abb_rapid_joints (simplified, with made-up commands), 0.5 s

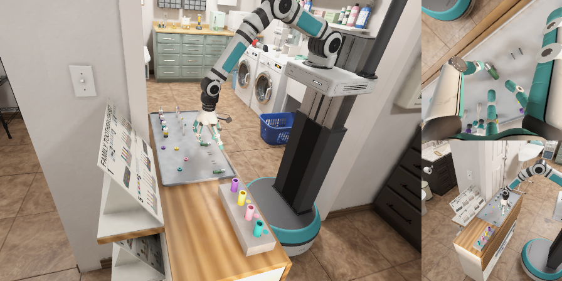R joints -3 60 86 0 34 8, 643 33 50, 0 0 -100, 100 -8 0, 57, tips 0 -37 147, 113 -37 129, 21 30 147, -22 29 146, -113 -37 129. Torso joints 870. Base. Camera 1023 910 632, -36 -77 -53, -93 37 9
MoveAbsJ [-3.1,60.5,86.0,0.0,33.5,7.7], v10, fine, tool0;
g_MoveTo 57.4;
Set_thumb [0.0,-36.7,146.7];
Set_index [113.0,-36.7,128.9];
Set_middle [21.4,29.7,146.6];
Set_ring [-21.9,29.5,146.4];
Set_little [-112.6,-36.7,129.4];
Set_torso [870.4];
Set_base [0.0,0.0,0.0];

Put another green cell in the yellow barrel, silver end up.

MoveAbsJ [-3.1,64.7,83.5,-0.1,31.8,8.2], v80, fine, tool0;
g_MoveTo 57.7;
Set_thumb [0.0,-36.1,146.4];
Set_index [113.4,-37.3,128.5];
Set_middle [21.7,30.2,146.4];
Set_ring [-21.9,29.9,146.3];
Set_little [-112.2,-36.5,129.7];
Set_base [-0.1,0.0,0.0];
